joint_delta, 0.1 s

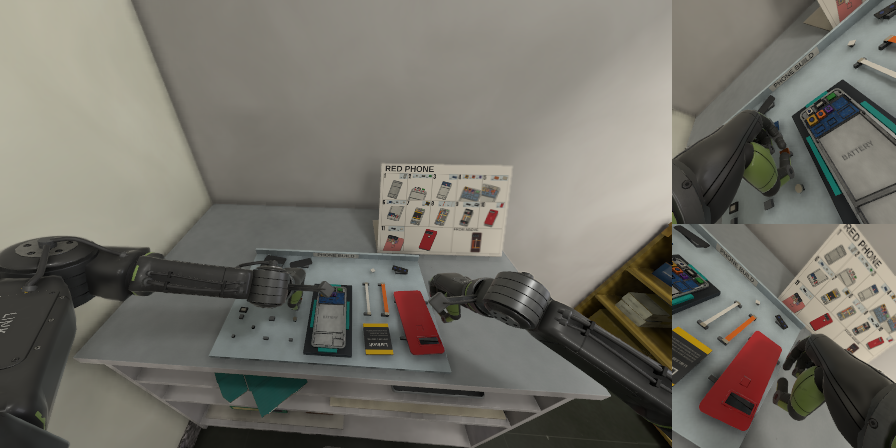R joints 34 56 -40 131 40 -82 48, 425 -214 71, 1 1 -100, 99 14 1, 5, tips 17 33 106, 18 61 108, 6 44 75, -10 40 66, -21 39 60. L joints 86 42 -108 121 38 -72 93, 455 131 26, 0 0 -100, -100 -1 0, 0, tips 17 -35 106, 19 -56 107, 7 -44 68, -10 -41 61, -21 -40 55. Torso joints 374. Base. Camera 108 6 556, 79 6 -61, 7 -100 0

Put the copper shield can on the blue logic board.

R497500499499497503500501t500500500i500500500m500500500l500500500 L510467503492516484514499t500498499i500502499m500500500r500500500l500500500 T502 B500500500
